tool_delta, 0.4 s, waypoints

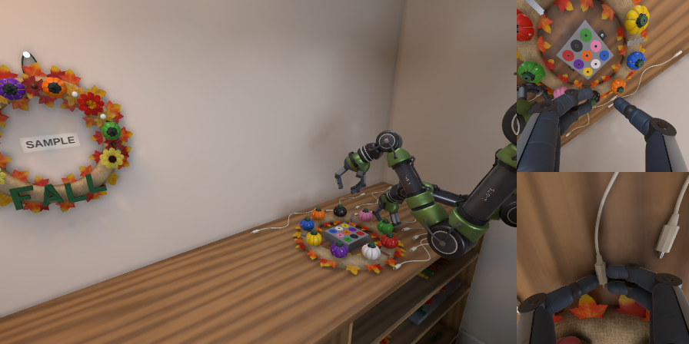R 551 630 1078, -2 100 3, 48 4 -88, 10, tips 0 -15 129, 12 13 130, -12 12 130. L 337 396 983, -16 94 29, -95 -23 23, 30, tips 0 24 145, 12 -23 147, -12 -23 147. Base. Camera 630, -1 31 95, 100 3 0

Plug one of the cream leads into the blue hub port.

R501501505499500500498t500501501i500498500m500498499 L500500500500500500501t500500500i500500500m500500500 B500500500
